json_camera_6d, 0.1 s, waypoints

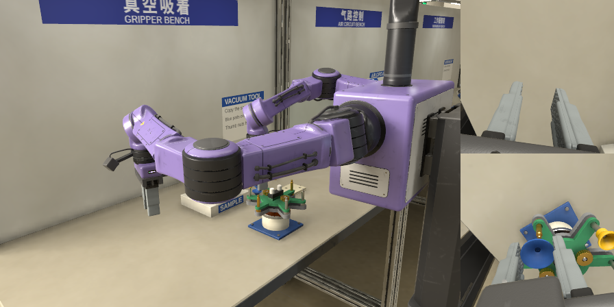R 85 89 1117, 3 96 28, -40 -25 88, 36. L -196 133 930, 3 96 29, -41 -25 88, 35. Base. Camera 585, -3 -96 -29
{"right": {"position": [0.085, 0.089, 1.117], "rotation": [-0.915, 0.139, -0.379, -0.402, -0.249, 0.881], "gripper": 0.036}, "left": {"position": [-0.196, 0.133, 0.930], "rotation": [-0.913, 0.144, -0.381, -0.406, -0.250, 0.879], "gripper": 0.035}, "base": [0.000, 0.000, 0.000]}

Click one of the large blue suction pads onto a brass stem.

{"right": {"position": [0.085, 0.093, 1.120], "rotation": [-0.917, 0.137, -0.375, -0.399, -0.252, 0.882], "gripper": 0.000}, "left": {"position": [-0.195, 0.134, 0.930], "rotation": [-0.913, 0.145, -0.381, -0.406, -0.250, 0.879], "gripper": 0.035}, "base": [0.000, 0.000, 0.001]}
